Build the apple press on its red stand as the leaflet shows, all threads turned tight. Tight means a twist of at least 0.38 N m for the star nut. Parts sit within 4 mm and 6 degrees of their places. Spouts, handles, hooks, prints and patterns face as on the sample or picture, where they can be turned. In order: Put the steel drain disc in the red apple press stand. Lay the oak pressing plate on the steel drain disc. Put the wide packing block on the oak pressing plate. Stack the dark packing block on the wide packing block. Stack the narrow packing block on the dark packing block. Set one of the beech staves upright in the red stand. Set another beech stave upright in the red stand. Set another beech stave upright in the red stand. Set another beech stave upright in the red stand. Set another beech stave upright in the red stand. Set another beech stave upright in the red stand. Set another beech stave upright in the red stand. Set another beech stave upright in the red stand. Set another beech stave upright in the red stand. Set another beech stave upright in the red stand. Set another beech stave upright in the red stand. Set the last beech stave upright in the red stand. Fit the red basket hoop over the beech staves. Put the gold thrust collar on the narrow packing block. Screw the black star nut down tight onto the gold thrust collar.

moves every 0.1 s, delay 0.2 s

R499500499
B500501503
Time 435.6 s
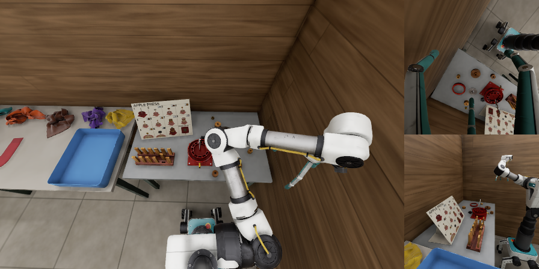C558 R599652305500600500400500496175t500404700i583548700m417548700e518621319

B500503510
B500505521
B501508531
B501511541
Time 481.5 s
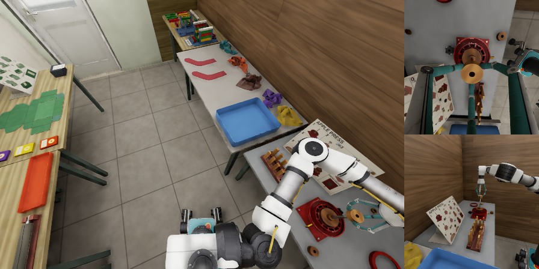C558 R681695259500600500400500507047t500472698i526515699m473516699e604630311

R499508499
R498507499
hold
hold
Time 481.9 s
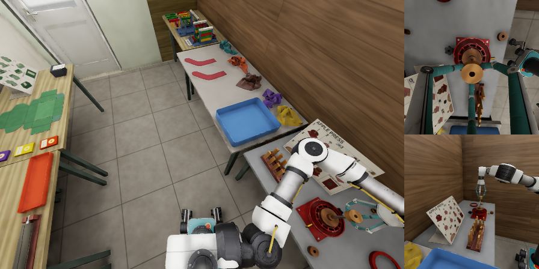C558 R682697259500600500400500507047t500471698i527515699m474516699e605631311

hold
R499511499
R499522499t500516497m524485492
R499532499
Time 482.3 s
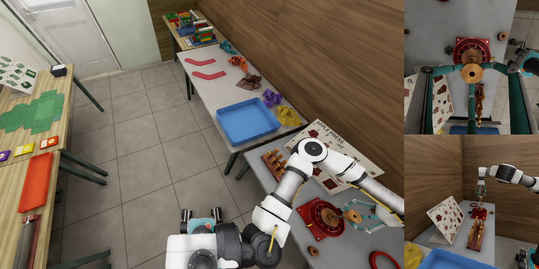C558 R681698259500600500400500507047t500471698i527515699m474516699e604632312

R499537499
R499539499500501499500
R499539499
R499538499
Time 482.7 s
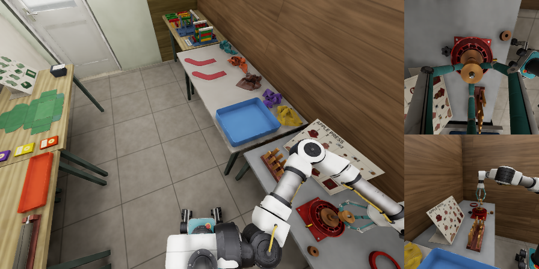C558 R682710259500600500400500507047t500471699i526515699m473515699e605636312

R499535499
R500529499
R499522499
R499515499
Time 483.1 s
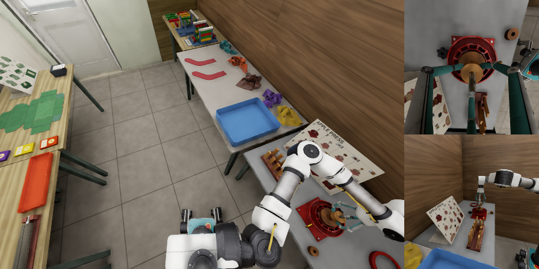C558 R682722259500600500400500508047t500471699i526515699m473515699e606640313

R499509499
R499505499
hold
hold
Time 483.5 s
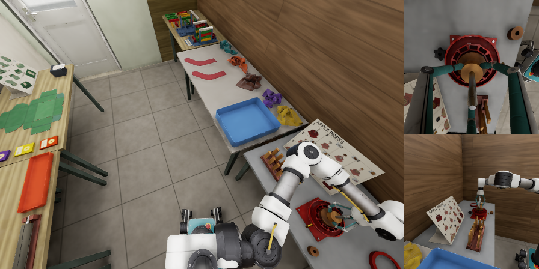C558 R682726259500600500400500508047t500471699i526515699m473515699e606641313

Rt500513497i481490494m519489494
R500500499t500504499i493496498m506496498
R500499499t500499500i501500500m499500500
R499497499i501500500m499501500
R499489499t500498500i501501500m499501500
R498481498t500497500i501501500m499501500
R494477492t500493500i504503500m495502500
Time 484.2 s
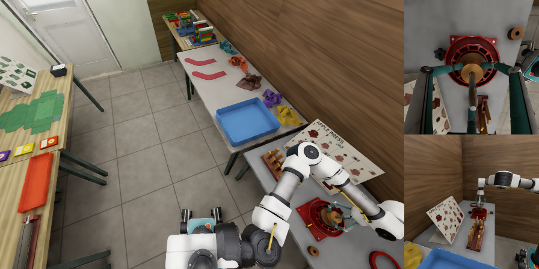C558 R682725259501600500400501508052t500469699i529516699m471517699e606641313

R488479485t500493500i505503500m495503500
R480489472m496502500
R473500461
R468513452
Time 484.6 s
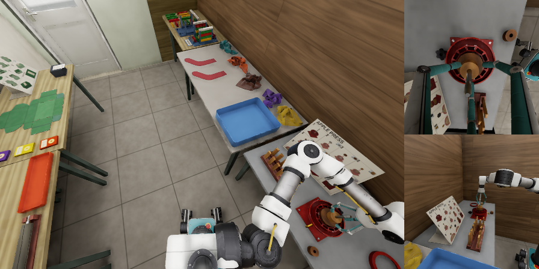C558 R679718255501600500400501508064t500462699i533519699m467519699e605638313

R466523448e517508488
R466530447
R466535447
R467537448
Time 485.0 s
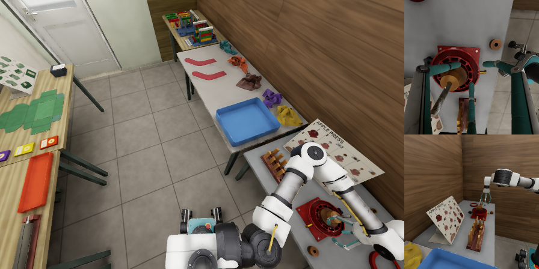C558 R668724239501600500400501508064t500462699i534520699m466519699e610639310

R469538451
R475535461
R481530472
R489523484
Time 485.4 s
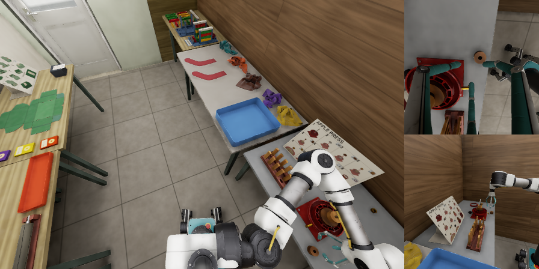C558 R659736223501600501400501508064t500462699i534520699m466519699e618642303

R494516492
R498510496
hold
hold
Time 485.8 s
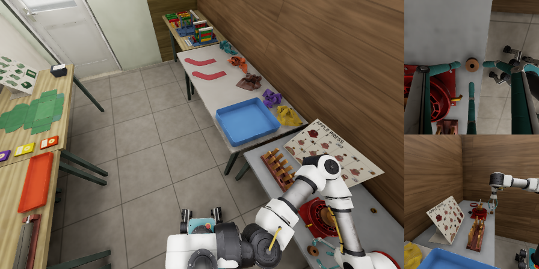C558 R656743219500600500400500508064t500462699i534520699m466519699e621644301

R499500500
hold
hold
hold
R499511500t500502500i498499500m502499500
